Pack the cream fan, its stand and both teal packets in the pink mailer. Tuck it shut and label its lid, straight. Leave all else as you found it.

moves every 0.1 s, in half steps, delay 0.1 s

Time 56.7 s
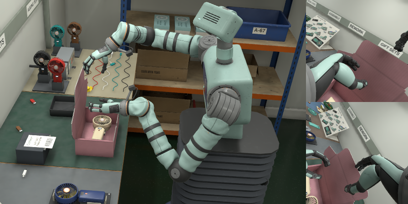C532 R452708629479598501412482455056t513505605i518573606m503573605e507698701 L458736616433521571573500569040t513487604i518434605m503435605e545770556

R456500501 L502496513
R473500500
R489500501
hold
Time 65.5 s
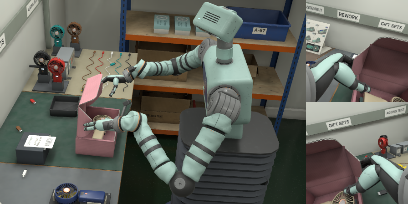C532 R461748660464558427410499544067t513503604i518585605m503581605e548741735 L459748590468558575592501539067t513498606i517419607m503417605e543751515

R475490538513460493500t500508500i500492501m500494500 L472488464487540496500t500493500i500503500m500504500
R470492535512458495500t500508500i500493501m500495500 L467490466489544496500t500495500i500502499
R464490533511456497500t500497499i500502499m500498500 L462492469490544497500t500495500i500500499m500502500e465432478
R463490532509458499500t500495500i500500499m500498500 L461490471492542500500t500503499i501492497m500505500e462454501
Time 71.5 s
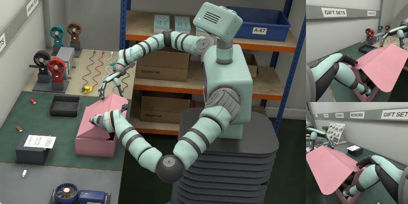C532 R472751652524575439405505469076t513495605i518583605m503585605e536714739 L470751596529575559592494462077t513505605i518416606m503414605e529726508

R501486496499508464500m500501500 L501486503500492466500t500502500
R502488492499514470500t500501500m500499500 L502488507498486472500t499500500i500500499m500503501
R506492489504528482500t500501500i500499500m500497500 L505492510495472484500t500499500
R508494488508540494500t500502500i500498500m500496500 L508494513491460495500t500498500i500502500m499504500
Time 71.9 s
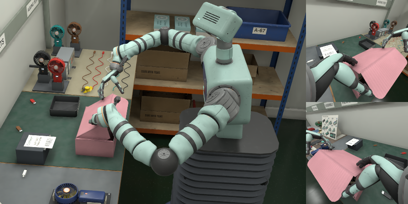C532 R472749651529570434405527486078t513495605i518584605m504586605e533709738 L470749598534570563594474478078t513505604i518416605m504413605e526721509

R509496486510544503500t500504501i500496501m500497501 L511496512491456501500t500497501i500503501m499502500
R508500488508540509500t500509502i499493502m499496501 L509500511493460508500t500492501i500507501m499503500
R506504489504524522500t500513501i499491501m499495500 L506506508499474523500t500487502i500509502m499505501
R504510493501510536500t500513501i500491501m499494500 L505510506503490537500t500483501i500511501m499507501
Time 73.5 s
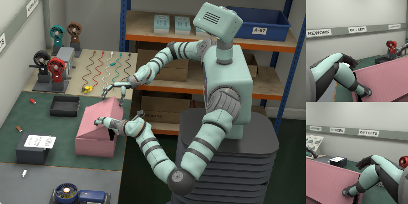C532 R472755648467568434407464510068t514498604i518578605m504578605e545731739 L470755601472568568593536503069t512503604i517422606m503422605e542743508

R498506499500500519500t499509501m500498500 L498504499500500519500t501487501i500504500m500503499
R498506499502500521500t499509501i500496501m500497500 L498508499502500521500t500491501i500502500m500501500
R497508501502502521500t499507500i500497500 L499506502502500521500t500493500i500502500m500502500
R497508501499502523500t499506500i500497500m500497500 L499506502502498521500t500494500i500503500m500503500
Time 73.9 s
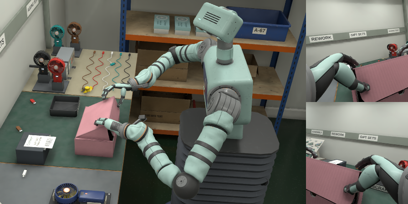C532 R472757648457562435414451510056t515506605i517573606m504575605e549739737 L470757601461562568587550503057t513494605i517425606m503424605e547750510

R500510500499502523500i500497500 L500508500502498521500
R502512501500500519500t498505500i500497500m500497500 L502510501502500520500t500495500i500504500m500503500
R503512499502500515500t498505500i500497500m500497500 L502512501502500515500t499495500i500504500m500503500
R504514499500502515500t498505500i500497500m500496500 L504514499500498513500i500504500m500504500
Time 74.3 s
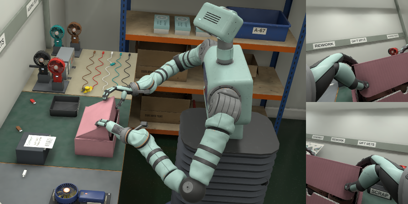C532 R472759648449557435420441510050t515509605i517570606m504573605e555747734 L470759601454556569580560504050t514490605i517429606m504427605e554757514

R507516498500502513500t497497500i500502500m500499500 L509516499501498511500t498504499i500499499m500501500
R511516499 L511516499500500506500t498505499
R511512499503500499500t497494499i500504500m500502500 L511512499498500499500t498507499i500496500m500499500
R509504499503500484500t497496499i500503500m500502500e478468518 L510504501495500484500t499506499m500499500
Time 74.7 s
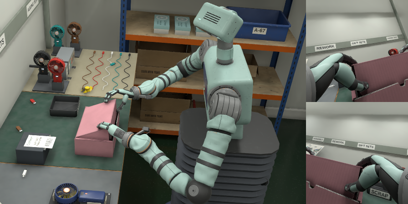C532 R474762648447556436422438510056t513504605i517572606m504573605e560752732 L472763601452556568578562504056t513495604i517427605m504426605e559761517

R509500499504500468500t497495499i500504500m500504500 L510500501493500468500t499505500i500498500m500498500
R511500499506500460500 L511500499492500460500i500498500m500498500
R513502500506500460500t501499500i500503499m499503499 L511502499490500459500t500501501i500497500m499498500
R510502501504500466500 L511504499492500466500
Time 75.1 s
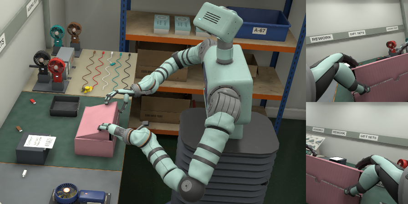C532 R476764648463569438409459509063t511501604i518576606m504578605e550740737 L474763601468569564591541502063t512499604i517425605m504422605e549750510

R510504501503500470500i500501500 L511506499494500471500t501499500e464460487
R508506500501498475500m500499500 L509506499496500478500m499502500
R506508500500498481500 L507508498498500480500i500501500m499501500
R506510500499500483500 L506510500500502481500i500499500m500503500
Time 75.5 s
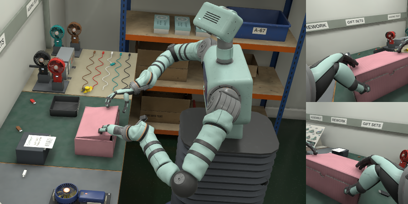C532 R478766648478576439403478508064t512502604i518577606m503579605e546733739 L476766600482576562598522501064t513498604i517424605m503420605e543744508

R504510499501500484500m500497501 L504510499499502483500m500504500
R504510499502500482500e479478500 L504510499499500483500i500499500
R504510499499500483500m500497501e482478498 L504510499499500483500m500504500
R504506499499500489500 L504506499499500489500m500503500
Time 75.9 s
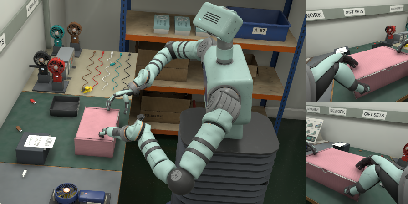C532 R478768648487578439401489508063t512502604i518577606m504578605e542729738 L477769600491578562599511500063t513498604i517423605m504422605e540741508

hold
Rm499496500 Lm498504501
hold
R500496500m498495500 L500496500
R500472506m498494500 L496470492m498505500
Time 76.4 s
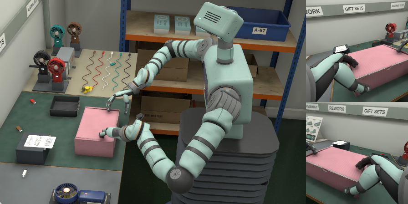C532 R479769648488578439401491508064t512502604i518577606m505579605e542728739 L477769600492578562600510500063t513498604i517423605m504422605e540740508

R498448514500498500500t500504500i500498500m499496500 L490444484498500499500t500496500i500502500
R493450515506488502500t500510500i500493500m500495500 L471446478491502510500t500490500i500508500m500506500
R489466513513478506500t500513500i500489500m500491500 L450464478483502520500t500487500i500512500m501510500
R486476512517472507500t500513500i500489500m500488500 L436482478480502525500t500488500i500511500m501512500
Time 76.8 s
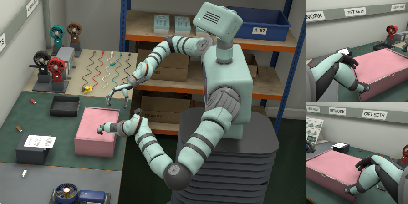C532 R477760651491580441401490502053t512507604i517572606m503572605e540718741 L472760596489581558599514499052t513493604i517428605m503428605e536733506

R482482511517470507500t500511500i500489500m500488500 L428492477476502528500t500489500i500512500m500512500
R482486511517470507500t500503500i500498500m500499500 L425494478476504528500t500490500i500512500m500511500
R482486511517470507500t501515497i500490498m500495499 L427494479476504528500t500492500i500506500m500505500e474490517
R482488511519470506500t500501500i500497500m500497500 L429494478476502528500t500498500i500505500m500504500e474492517
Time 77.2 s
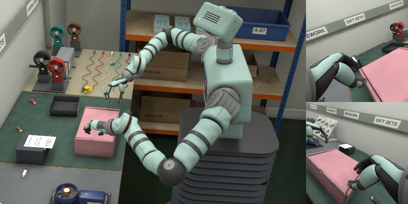C532 R473757654499588452404485475029t513520604i517561605m503562605e537706741 L453758590471586542593535491022t513478604i517443606m503444606e531731509

R482488509519470506500t501506499i500493499m500496499 L428494477476502528500i500501500m500501500
R482488509517470507500t502516495i500487497m501492498 L428494477476502528500t500496499i500506499m500503499
R482488511517470507500t500497501i500501500m501500500 L429496478476502528500t500499500i500501500m500501500
R482490511518470508500m500502501e479470481 L435498480478502524500t500496499i500503499m500502499
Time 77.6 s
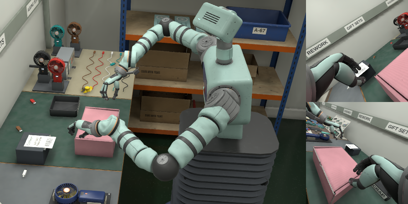C532 R468756657504593464413485452009t514531602i518550604m504555604e532696738 L436758585454585527584551481017t513476604i517447605m503446605e526730513

R482490509518468508500e479482481 L447496483483502522500t500500501i500498500m500499500
R484490510518468508500 L462496488486502517500
R484490510518470508500 L479496493493500510500
R485490508517470507500 L492496498
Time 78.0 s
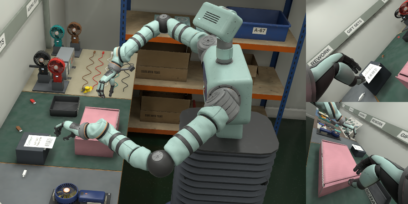C532 R464754660505597476426488434025t513521605i517558605m503559605e529694735 L426758582445581519577558474018t513476605i517446605m503445605e523731517

R485490508517470507500 L500498500499500502500
R485490508517470507500 L502496501
R484490510517470507500 L503496499
R486492510517472507500
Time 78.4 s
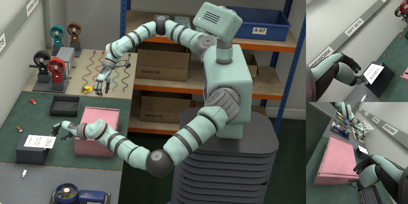C532 R460753662504599490444494418026t513520605i517558605m503559605e525696732 L426758582444581519577559474018t513476605i517445605m503445605e523731517

R487492507515478507500
R492494504509484505500
R497494503505490504500
R499496502504496501500
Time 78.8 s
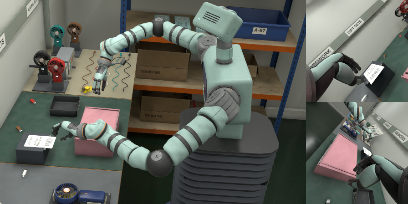C532 R458752664500600499458499409026t513520605i517558605m503559605e523697729 L426758581444581519577559474018t513476605i517445605m503445605e523731517

hold
hold
L501512509512504508500
L499528516524510516500
